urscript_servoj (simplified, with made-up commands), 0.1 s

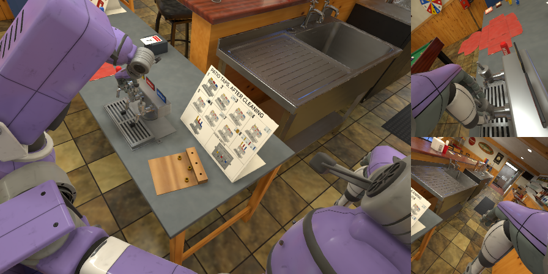R joints 122 62 -26 76 72 -106 -3, 498 -453 522, 21 7 -97, 97 13 22, 96, tips 15 -12 123, 21 106 124, 4 106 125, -12 107 122. L joints 145 51 -132 103 86 -101 156, 466 367 182, 3 2 -100, 36 -93 -1, 24, tips 16 -25 124, 23 -64 125, 6 -63 125, -10 -40 62. Torso joints 414. Base. Camera 147 -443 857, 47 47 -75, 78 -61 10
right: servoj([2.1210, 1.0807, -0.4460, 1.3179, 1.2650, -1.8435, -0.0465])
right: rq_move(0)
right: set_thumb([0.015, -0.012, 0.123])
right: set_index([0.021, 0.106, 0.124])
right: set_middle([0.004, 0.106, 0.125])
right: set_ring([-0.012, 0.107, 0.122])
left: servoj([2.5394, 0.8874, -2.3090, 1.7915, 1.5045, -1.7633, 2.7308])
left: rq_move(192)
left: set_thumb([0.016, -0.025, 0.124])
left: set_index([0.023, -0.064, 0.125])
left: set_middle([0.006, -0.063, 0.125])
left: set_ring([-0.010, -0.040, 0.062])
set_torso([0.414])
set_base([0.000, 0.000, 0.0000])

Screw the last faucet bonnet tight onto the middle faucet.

right: servoj([2.1312, 1.0772, -0.4475, 1.3135, 1.2612, -1.8479, -0.0480])
left: servoj([2.5468, 1.0780, -2.2399, 2.0305, 1.1692, -1.6860, 2.3307])
left: rq_move(232)
left: set_thumb([0.017, -0.047, 0.118])
left: set_index([0.022, -0.053, 0.122])
left: set_middle([0.005, -0.052, 0.121])
left: set_ring([-0.010, -0.040, 0.059])
set_torso([0.412])
set_base([0.000, 0.000, 0.0002])
